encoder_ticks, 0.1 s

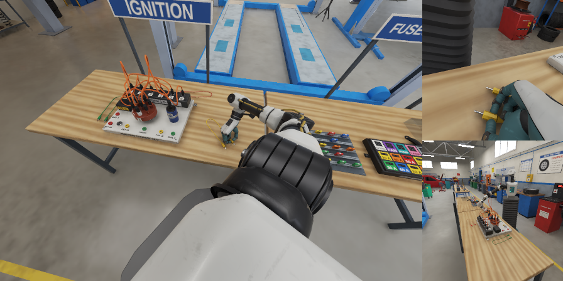R joints -6 60 76 102 -92 -78, 235 -475 -5, -37 13 -92, 35 94 0, 2, tips 19 33 106, 20 56 107, 7 44 72, -10 40 64, -21 40 57. Torso joints 374. Base. Head -50 55. Camera 46 -62 664, 35 -43 -83, -76 -64 1
1979,2729,2916,3203,1000,1160,2,19,33,106,20,56,107,7,44,72,-10,40,64,-21,40,57,374,0,0,2048,1480,2675

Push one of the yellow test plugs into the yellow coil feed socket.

1978,2728,2916,3203,1000,1160,0,18,42,101,21,43,100,7,44,69,-10,40,61,-20,40,55,374,0,0,2048,1480,2675
